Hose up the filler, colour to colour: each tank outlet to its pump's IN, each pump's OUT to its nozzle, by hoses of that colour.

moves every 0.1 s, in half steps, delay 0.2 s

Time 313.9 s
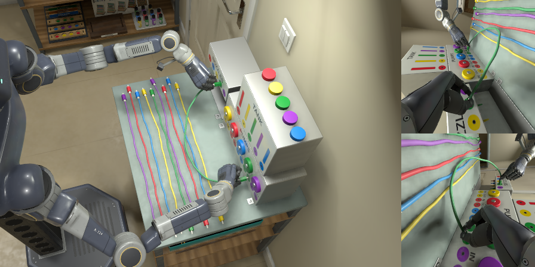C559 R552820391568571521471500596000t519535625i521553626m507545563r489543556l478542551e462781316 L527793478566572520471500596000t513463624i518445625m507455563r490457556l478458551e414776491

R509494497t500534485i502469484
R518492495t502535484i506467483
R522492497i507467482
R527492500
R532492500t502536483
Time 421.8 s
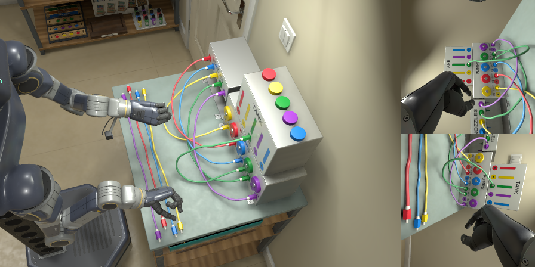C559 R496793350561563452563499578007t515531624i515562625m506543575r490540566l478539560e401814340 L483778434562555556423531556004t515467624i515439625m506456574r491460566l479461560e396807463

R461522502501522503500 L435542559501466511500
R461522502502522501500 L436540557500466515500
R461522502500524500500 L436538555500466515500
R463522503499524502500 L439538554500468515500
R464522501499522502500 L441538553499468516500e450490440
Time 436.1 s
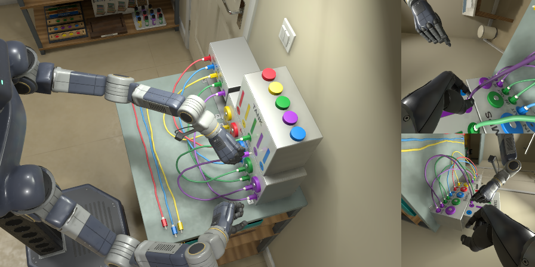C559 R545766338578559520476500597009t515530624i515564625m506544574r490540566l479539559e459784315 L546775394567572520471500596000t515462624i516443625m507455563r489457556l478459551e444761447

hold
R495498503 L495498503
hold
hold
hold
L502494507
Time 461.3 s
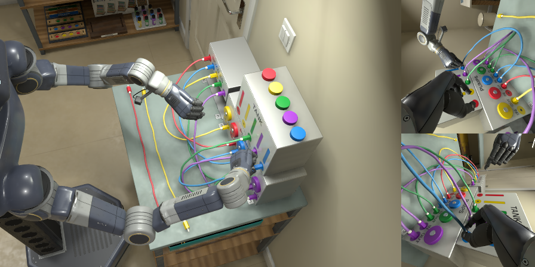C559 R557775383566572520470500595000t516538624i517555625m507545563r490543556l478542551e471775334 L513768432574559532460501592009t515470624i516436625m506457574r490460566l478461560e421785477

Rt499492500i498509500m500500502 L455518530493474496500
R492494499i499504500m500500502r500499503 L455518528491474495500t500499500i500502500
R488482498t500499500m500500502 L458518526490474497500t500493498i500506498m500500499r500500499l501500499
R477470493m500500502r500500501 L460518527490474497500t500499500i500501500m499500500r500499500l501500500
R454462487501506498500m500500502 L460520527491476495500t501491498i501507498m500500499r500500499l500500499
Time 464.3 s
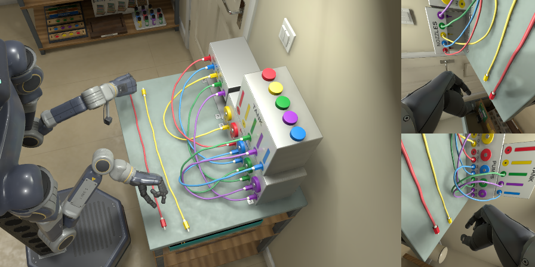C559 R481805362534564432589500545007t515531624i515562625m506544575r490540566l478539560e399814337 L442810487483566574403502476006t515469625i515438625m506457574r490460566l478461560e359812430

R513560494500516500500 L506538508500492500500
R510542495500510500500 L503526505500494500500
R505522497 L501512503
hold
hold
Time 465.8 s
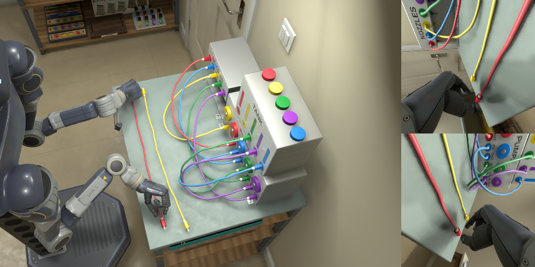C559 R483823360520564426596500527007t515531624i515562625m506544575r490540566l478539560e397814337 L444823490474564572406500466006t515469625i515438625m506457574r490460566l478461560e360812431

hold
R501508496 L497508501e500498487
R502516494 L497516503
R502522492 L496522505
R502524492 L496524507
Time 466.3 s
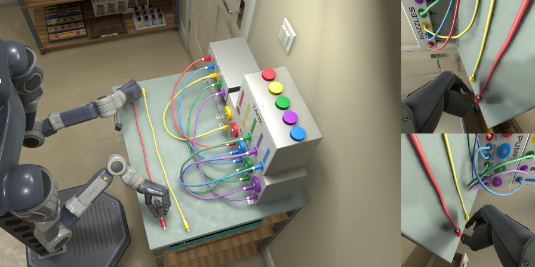C559 R483824359520564426596500527007t515531624i515562625m506544575r490540566l478539560e397814337 L444824490474564572406500466006t515469625i515438625m506457574r490460566l478461560e360812430

R500522494 L496522507
R499520496t499505500i500497500 L497518503t500495500i501504500
R499514497i500496500 L498512499t500494500
R499506497t500505500i501496500 L498508499t500494500i501505500
R498504499i500495500 L498504499t500495500i500505500
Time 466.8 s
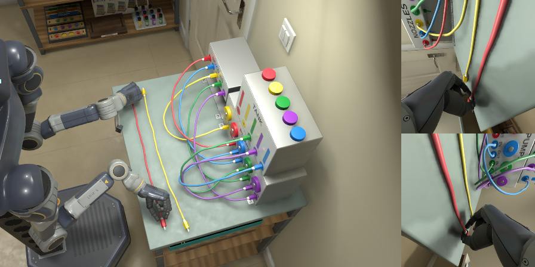C559 R484830358520564426596501527004t515533625i515561625m506544575r490540566l478539560e393813337 L444830491474564572406500466003t515467625i516440625m506457574r490460566l478461560e359811427

Rt501504499i501496499l501500499 L498504499i500505500
Rt501507497i501493497m500500498r500500498l501500498 Lt500496499i500504499
Rm500500497r500500497l501500497 Lt501487496i502512496m500500498r500500498l501500498
Rt501508498i502491498m500500497r500500497 Lt502481493i503517493m500500497r500500497
Rt501509498i502490498m500500497r500500497l500500497 Lt502480493i503519493m500500497r500500497l501500497
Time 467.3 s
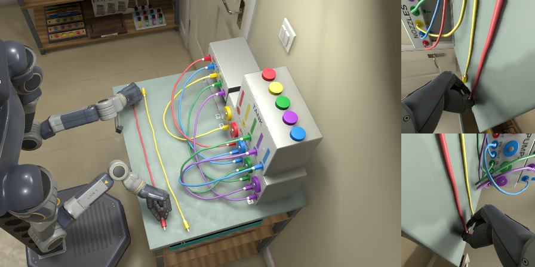C559 R484830358521564426596500527000t515537624i516559625m506544574r490540565l479539559e393813337 L444830491474564572406500467000t515464625i516443626m506457574r490460566l478461560e359811427

Rt501510498i502489497m500500497r500500497 Lm500500497r500500497
Rt501511497i502488496m500500497r500500497l500501498 Lm500500497r500500497l501500497
R497502497t501513496i502486495m500500497l500501498 L496502501m500500497r500500497
R494492498t501514495i502485494m500500497r500501498 L492488499m500500497r500500497l500500498
R492476498t501515495i503484494m500500497r500501498l500501498 L490470497m500500497r500499497l500500498
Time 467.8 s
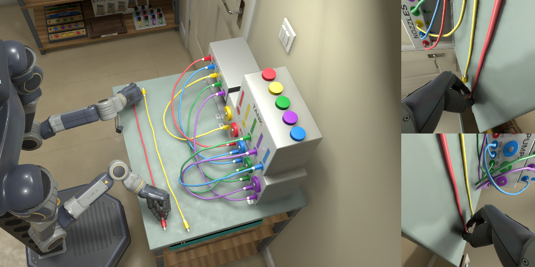C559 R484830358521564426596500527000t515538624i516558626m507544569r490540560l479540555e393813337 L444830491475564573406500467000t515462625i516444626m506456569r490460561l479461555e359811427

R492454498500498500500t501513495i502486495m500500497r500501498 L495446490500502500500t501484494i503515494m500500497l500499498
R493440496500496500500t501508497i502491497m500500497r500501498l500501498 L502432482500508500500t501488496i502511496m500500497r500499498l500499498
R504430499502490501500t500506498i501492498m500501498 L523438467500520500500t501490497i502509497m500499498r499499499
R518426504502482501500r499501499 L544450453498530499500r499498499l500499499
R532424504502476501500r499501500 L555458446498534499500
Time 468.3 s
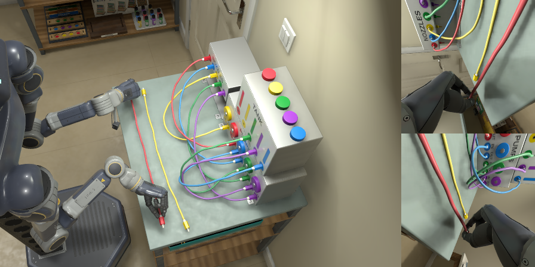C559 R483820358522564427596500529000t515538624i516558626m507544564r490541558l478541552e394813337 L444819488478564573404500471000t515462625i516443626m507456564r490459557l479460552e360812429

R539424504502470501500t500508498m500500501 L557462445500534500500l500499500
R541424505502468501500t501509497i502491497 L557464445498536499500
R540424506500468500500t501511496i502490496m499500500r500501499 L557464445498536499500
R542424505500470500500t501512496i502488496m500500499e590490495 L557464445498536499500
R542426505502470501500t501514496i502486495e595482491 L557466447497536501500
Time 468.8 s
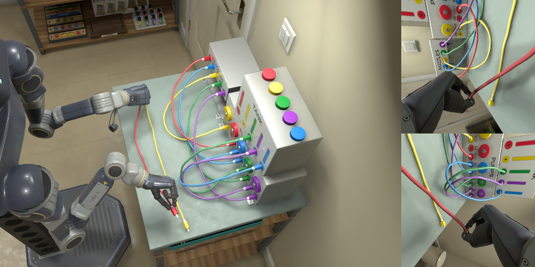C559 R493799360539566436585501553000t515537624i516557626m507545564r490542557l478541552e408814338 L461808474503565576400500504000t515463625i517443626m507455564r490458557l478459552e368814441

R541432505502468501500t501515495i502485494e588478488 L557466447497536501500
R536440505502468501500t501517494i503483493m500500499 L557464447498536499500t500489497i501510497
R533450502502468501500 L556466449498536499500t500487496i501512496
R529460503502468501500 L558472451498534499500t501485495i502514495m500500499e559476544
R525472502502470501500l500501499 L556484455498534499500t501484494i502515494r500499499l500500499e547478536
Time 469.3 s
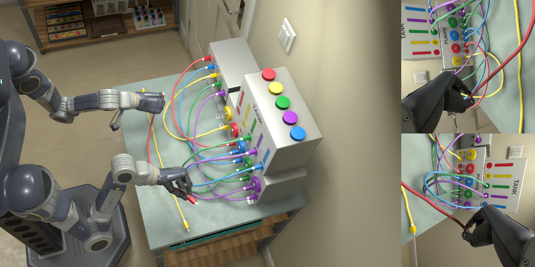C559 R505781362556566451566501575000t516538624i516557626m507545563r490543557l478541551e432809336 L478798459527566570407499537000t515463625i516443626m507455564r490458557l478459552e385812456

R523480501502470501500 L555496461498536499500t502482494i503517494
R521484500501468498500t500514495i501486494 L553510466497536501500t501481493i503518493
R521484500501468498500t501515495i502484494 L553520471497536501500
R520486502500468500500t501516494 L554524475497536501500
R523484501500468500500t501514495i503485494 L554526475496536501500
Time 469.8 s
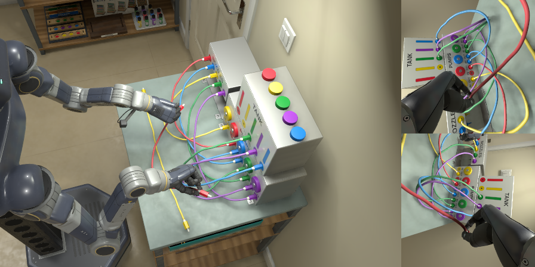C559 R513775363568567470541500591000t515539624i516557626m507545563r490543556l478542551e440804332 L495797447548568556424499565000t515462625i516444626m507455563r490457556l478459551e397806465

R523484501500468500500t500510497i501489496r500500499 L554528475496536501500
R523486501502470501500t500508497i500491497 L554530475497536501500
R523486501502470501500t500507498m500500501r500501500l501499501 L557532474498536499500
R521484500500468500500i501491497r500500501 L558534476498534499500
R521484500500468500500 L559540481498528499500
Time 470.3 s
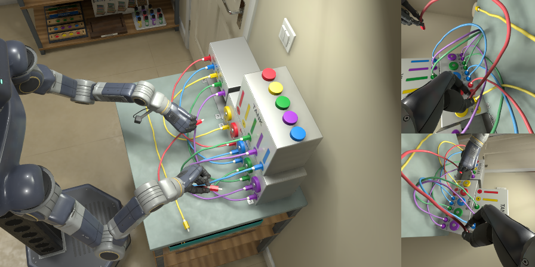C559 R520771364574567491512500599000t515538624i516558626m507545563r490543556l478542550e447800327 L511805439562570536451499587000t515462625i516444626m507455563r490457556l478459551e404801470

R523484501501470498500 L559548487500522500500
R521486500501472498500 L555548492500514500500
R517488499500476500500 L549540497498508499500
R511490499500482500500 L541526503
R506492500500488500500 L531512508501502498500
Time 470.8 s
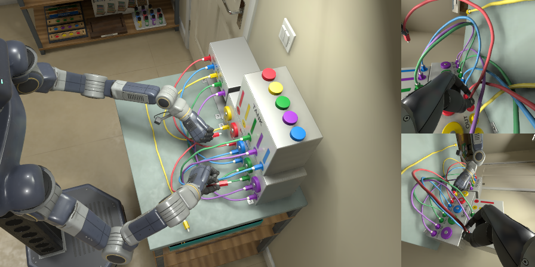C559 R527767365573567512483500599000t515538625i516558626m507545563r490543557l478541551e454793323 L528817434568570522469500595000t515462625i516444626m507455563r490457556l478459551e414793472

L515504507t501483494i503516494
Lt501488496i502511496
R497498503 L497498501t501490497i502509497
Lm500500501r500500501l501500501
hold
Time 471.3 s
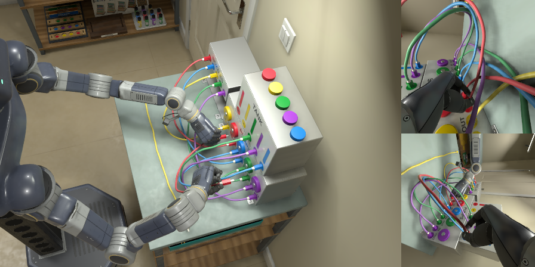C559 R529766365572567518476500597000t515538625i516558626m507545563r490543557l478541551e457790322 L534820435568570521471500596000t515462625i516444626m507455563r490457556l478459551e420790470

Li501510497r500501501
hold
hold
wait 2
L496498501
hold
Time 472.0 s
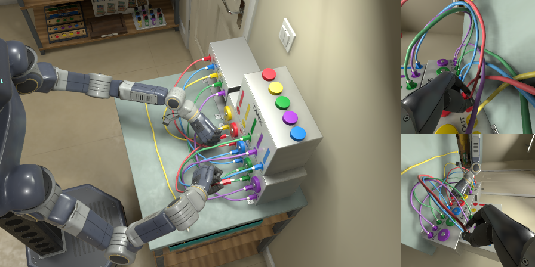C559 R529766365572567518476500597000t515538625i516558626m507545563r490543557l478541551e457790323 L534820435568570521471500596000t515463625i516443626m507455564r490458557l478459552e420790470

R496498501
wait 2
L505498504
L511496506
L513496506
L513498506
L513500504
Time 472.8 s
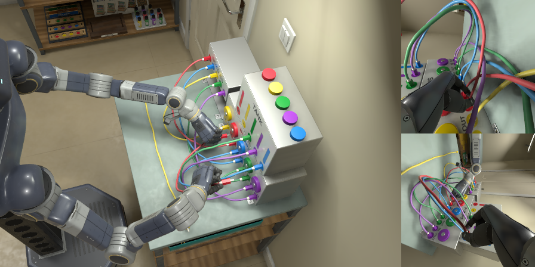C559 R528766365572567518476500597000t515538625i516558626m507545563r490543557l478541551e457790322 L535819436568570521471500596000t515463625i516443626m507455564r490458557l478459552e421789470

L515496505
Lt500488496i502512496
L510498509t499486495i502513495r500499499
Lt498485495i502515495m500500499l500500499
Lt498483494i502517494
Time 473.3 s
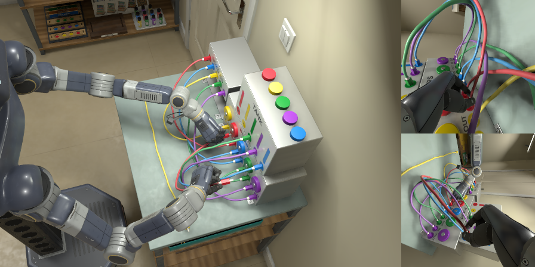C559 R528766365572567518476500597000t515538625i516558626m507545563r490543557l478541551e457790322 L537819435568570520471500596000t518462625i516443626m507455564r490458557l478459552e423787469

Lt499482494i503518493r500500499
R499500502 Lt499481493i503519492
L499500508
L489498503t498482493
L481500500
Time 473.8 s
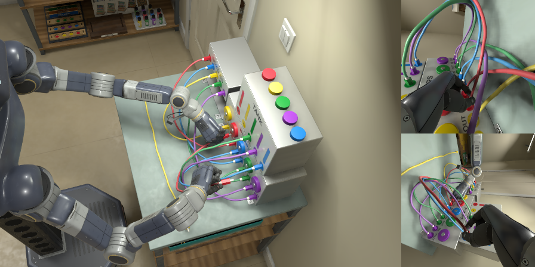C559 R528766365572567518476500597000t515538625i516558626m507545563r490543557l478541551e457790323 L538819436568570520471500596000t519461625i518443627m507455563r490457556l478459551e423787469

L477500495t499485494i503517494l500499500
L481496494t498489496i502512496
Lt498491497i502511497
Lm500500501r500500501l501500501
L499500502l501501501
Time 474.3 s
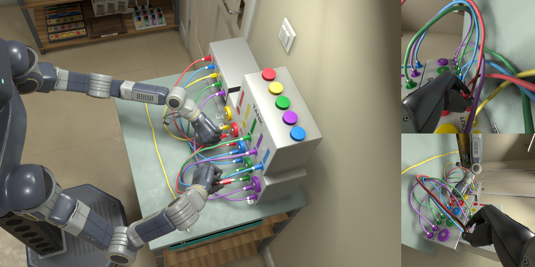C559 R529766365572567518476500597000t515538625i516558626m507545563r490543557l478541551e457790323 L534819435568570521471500596000t518461625i516442626m507455563r490457556l478458551e420790470

hold
hold
hold
L504496499
L511498497
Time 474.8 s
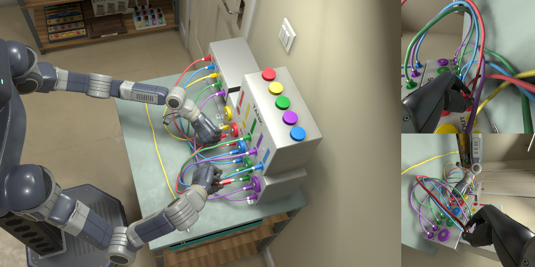C559 R529766365572567518476500597000t515538625i516558626m507545563r490543557l478541551e457790323 L534820435568570521471500596000t517462625i516443627m507455564r490457557l478459552e420790470

L513498500
L512498502
L513498504
L515498507
Lt498489496
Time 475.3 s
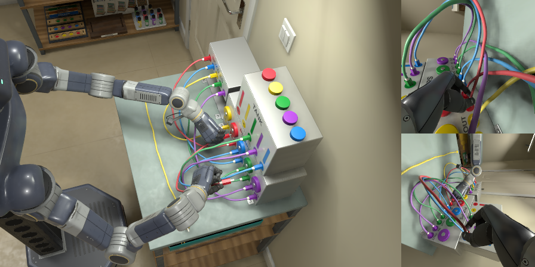C559 R529766365572567518476500597000t515538625i516558626m507545563r490543557l478541551e457790323 L538819435568570521471500596000t517462625i516443627m507455564r490457557l478459552e423788469

L506496506t498487496i502513495
Lt499486495i502515494m500500499r500500499
Lt499484495i502516494l500499499
L504498508t499480493i503521492
L506498514t501471487i506530486
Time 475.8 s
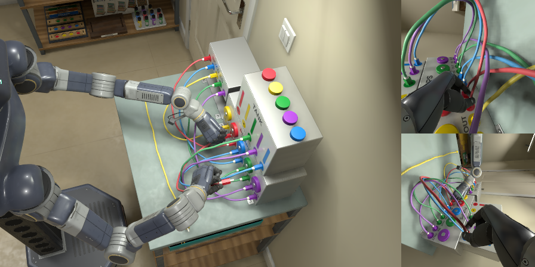C559 R528766365572567518476500597000t515538625i516558626m507545563r490543557l478541551e457790323 L539819435568570521471500596000t518462625i516443626m507455564r490457557l478459552e424787468

L510496520t502468484i507533483
L518496523t502467484
L524496522
L526498525t501468484
L529496528
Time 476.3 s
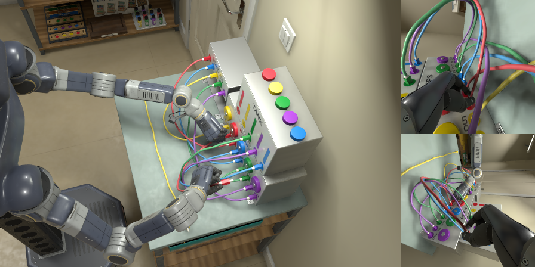C559 R528766364572567518476500597000t515538625i516558626m507545563r490543557l478541551e457790323 L539819436568571520472500596000t519460625i516443626m507455563r490457556l478458551e425786468

L529496528
hold
hold
hold
L515498518e504492508
L507498511t500468484e497498510
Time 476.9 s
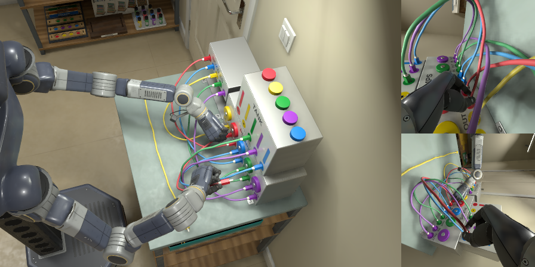C559 R528766365572567518476500597000t515538625i516558626m507545563r490543557l478541551e457790323 L540819437567571519473500596000t519461625i517443626m507455563r490457556l478458551e427784468

L499498504t499477490i504524489m500500502r500501502l500501501e492506506
L492498499t497495497i501507496m500500504r500504504l501502505
L492496499t496508499i499495499m500502508r500502508l501503506
Lt497510499i499493499m500501508r500501507l501502506
Lt498509500i499493500
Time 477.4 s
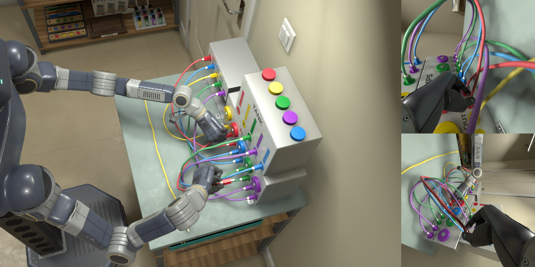C559 R529766365572567518476500597000t515538625i516558626m507545563r490543557l478541551e457790323 L540819437568570520471500596000t518461625i516443626m507455565r490459558l478459552e425785469

L492496498t499505500r500500502
L489486496t500501500i500499500m499500502r500500501l500500501
R499498504 L480472498t500499500r500500501l500500501
R496496518500498500500 L460460502502498501500m500500501
R490496537 L438454503503494499500
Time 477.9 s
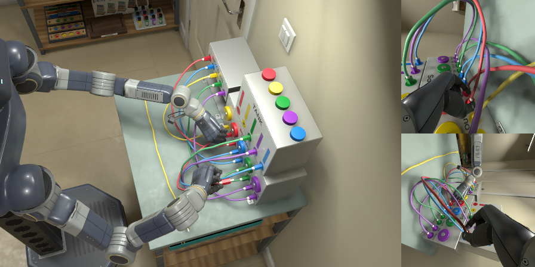C559 R528766365572567518476500597000t515538625i516558626m507545563r490543557l478541551e457790323 L538818436569570521471500596010t515471624i515436625m506456573r490460565l479461559e424786470

R488494559 L422456509503492497500
R485492579500498500500 L412456514505490497500
R483490593 L415452523507490498500
R483492600500498500500 L423444530506490500500
R484494602 L437436541504492501500
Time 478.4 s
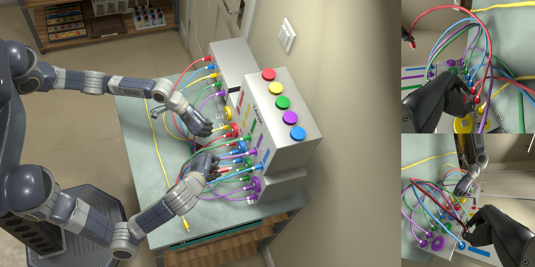C559 R527765377572567519475500597000t515538625i516558626m507545563r490543557l478541551e458790327 L521806438568568527466498594009t515470624i515436625m507457574r490460566l479461559e412793476

R484496602499500502500 L447430548502494501500
R484500602499502504500t501509497i502490497m500500501 L453426554
R484504602499502504500t500508497i501491497 L455426555500500500500
R484506602501502504500i502490497 L461428563499502497500
R487508599501502504500t501510497i502489496m500500499 L469432570497504495500
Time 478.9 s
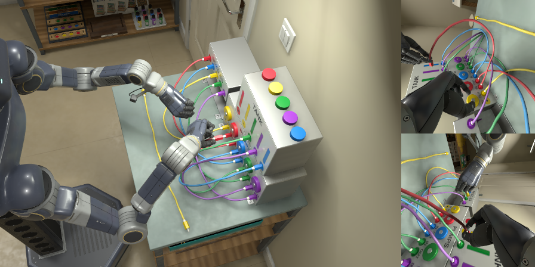C559 R523764405570569518475500597000t515538624i516558626m507545564r490543557l478541551e463787339 L505789449567566533460495591009t515470624i515436625m507457574r490460566l479461559e404794481

R502520585499500504500t501512496i502487496 L483442581498506493500
R523530566499496502500t501514496i502486495r500500499 L494452586499506491500e484474537
R541536542500492500500t501515495i502484494 L501460582501506492500
R548536521502492501500t501517494i503483493 L506468573501506492500
R546524508503494499500 L505476556502504492500
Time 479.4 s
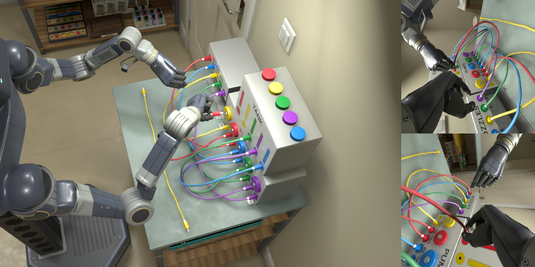C559 R523769430568572517475501597000t515538624i516557626m507545563r490543557l478541551e465782352 L498772470572563529463499593009t515470624i515436625m507457574r490460566l479461559e400788491

R534510505t501514495i503485495m500500499r500501499l500501499 L502482539
R516500501t501512496i502487496 L499490516501500496500
R503498499t500508497i501491497 L497496503501500498500
R499498497m500500501r500500501l500500501
L499498497
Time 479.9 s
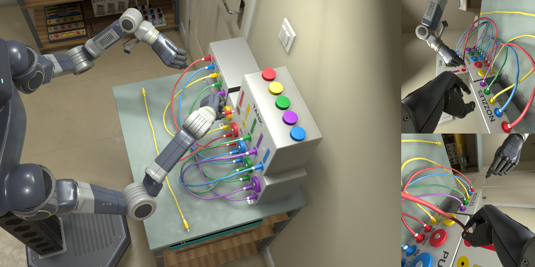C559 R534775434567572520471500596000t516538625i517557626m507545563r490543556l478542551e467780354 L500766484576559527466500594009t515470624i515436625m507457574r490460566l479461559e398785495

Rr500499501l501499501
hold
hold
hold
hold
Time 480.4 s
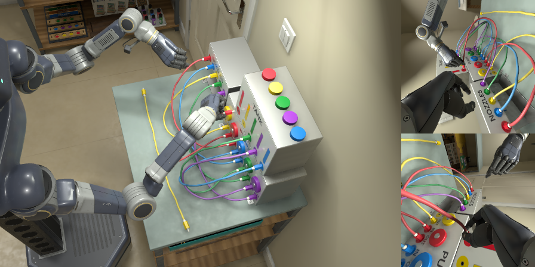C559 R534775434567571521471500596000t515537624i516557626m507545563r490542557l479541552e467780354 L500766484576559528466500594009t515470624i515436625m507457574r490460566l479461559e398785495

R497498495 L499498496
L500498494
hold
R499498497
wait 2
L498498499498500506500
L498496499496500511500
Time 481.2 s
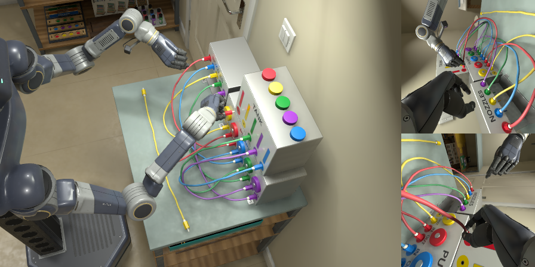C559 R534775434567571521471500596000t515537624i516557626m507545563r490542557l479541552e467780354 L500766483576559528466500594009t515470624i515436625m507457574r490460566l479461559e399785495

L501496498496500513500
L501496498496500511500
hold
L497498497499500502500
hold
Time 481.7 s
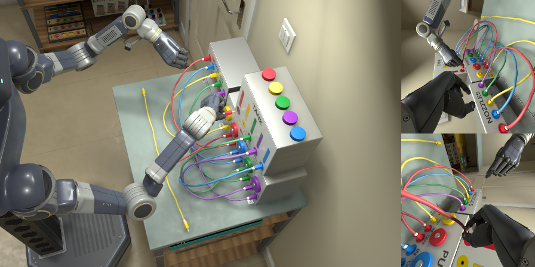C559 R534775434567571521471500596000t515537624i516557626m507545563r490542557l479541552e467780354 L500766484571566526466500594009t515470624i515436625m507457574r490460566l479461559e401781497

hold
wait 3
R506498500
R514498502
R514498502
R512498502
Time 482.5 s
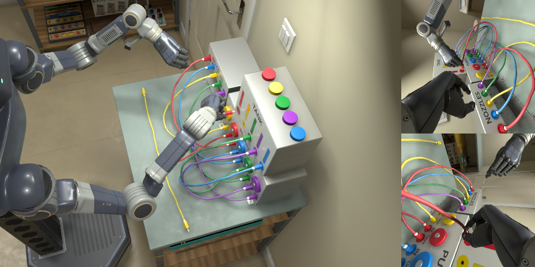C559 R535775434567571521471500596000t515537624i516557626m507545563r490542557l479541552e467779354 L500766483570567526466500594009t515470624i515436625m507457574r490460566l479461559e402780497

R514498502
R516498503
R513498500t500510497i501490497m500500501
Rt500512497i501489497
Rt500513496i502487496m500500499
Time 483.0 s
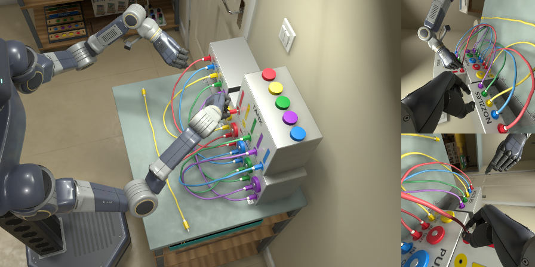C559 R538775436567572521470500595000t516538624i516557626m507545563r490542557l479541552e468776355 L500766483570567526466500594009t515470624i515436625m507457574r490460566l479461559e402780497

Rt501515495i503486495r499501499
Rt501517494i503484494
Rt501518494i503483493l500501499
Rr500500499
hold
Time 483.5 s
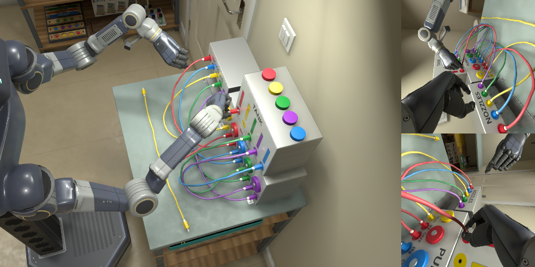C559 R539775436567572521470500596000t516538625i517557626m507545563r490543557l479541552e468776356 L500766483570567526466500594009t515470624i515436625m507457574r490460566l479461559e402780497

R505500497t501521492i502479491
R511500497t502530486i504470485l500499501
R518502497t502531485i505469484
R527502496
R532504498
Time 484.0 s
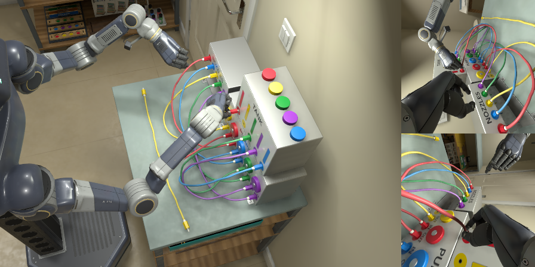C559 R539775436566572521470500595000t516539625i516557626m507545563r490543556l478542551e469776356 L500766483570567526466500594009t515470624i515436625m507457574r490460566l479461559e402780497

R536504499
R534504498
hold
hold
hold
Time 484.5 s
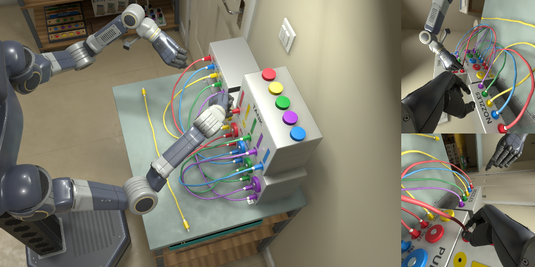C559 R541775436566572521469500595000t517539625i517557626m507545563r490543556l478541551e470773357 L499765483570566526466500594009t515470624i515436625m507457574r490460566l479461559e402780497

hold
R532504498
hold
R522502497 L504508499500496500500
R511502497t502531485l500501500 L500512500500492500500
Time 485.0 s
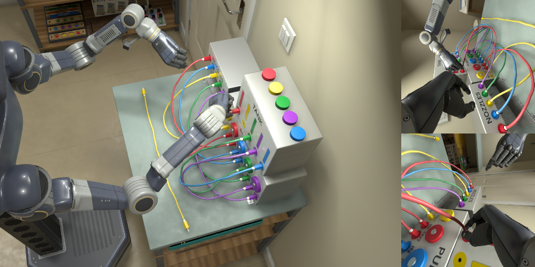C559 R541775436566572521469500595000t517539625i517557626m507545563r490543556l478541551e470773357 L499765483570566526466500594009t515470624i515436625m507457574r490460566l479461559e402780497

R501500496t501522490i503477489m500500502r500499502l501500501 L494514500500488500500
R493498496t499505497i500494497m500497505r500499504l501498503 L486514498498486499500
R493498496t498492499i498505499m499499509r500497507l501499505 L478518495499482497500
R493496496t499491500i499507500m499500506r500498507l500499504 L473518493499478496500
Rt499491501i499507500m500500503r500499505 L470518495499476496500
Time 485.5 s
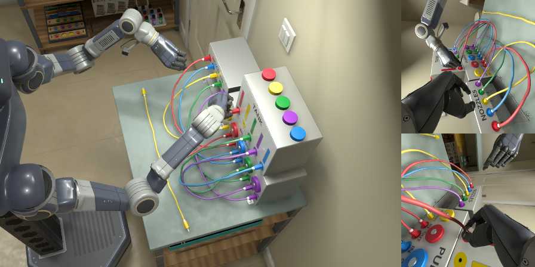C559 R540775436567572521470500595000t516538624i516557626m507544565r490542558l478541553e469776356 L498769484568567531458500591009t515470624i515436625m507457574r490460566l479461559e399784495

R493494496t499496501m500500502l500500502 L470520495500476494500
R489484494t500499500i500501500m500500502r500500502 L475522494500476494500t501493498i501507498m500500499r500500499
R482472492m500500502l501500502 L477522495498476493500t500499500i500501500m499500500r499500500
R462464482500504500500m500500502 L476522497498476493500t501491498i501508498m500500499r500500499l500500499
R440464470501508498500 L474522496498476493500t502482494i503517494m500500497r500500497l501500498
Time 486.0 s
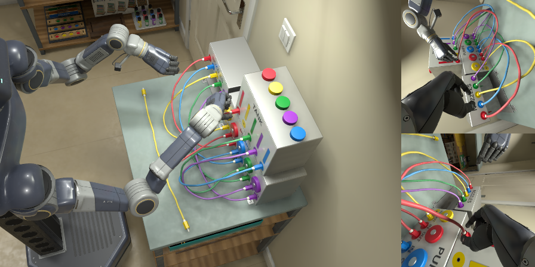C559 R538772435567571521471500596009t515529624i515564625m506543573r490540566l478540558e469776356 L490775483562563546438504578004t515467623i516439624m507457574r490460566l479461559e391794488

R422468461501514496500l500499501 L474520496499476491500t500503501i499497501m500500501r500500501l500500501
R412474453500516494500e482536471 L475520494500476494500i498491503l500500501
R412482447500520494500 L474522496500476494500m500500502r500500502
R420492443501524496500 L475524494498476493500
R438508438501530498500t501507498i501492498m500500499r500500499l501500499 L474522496497474495500
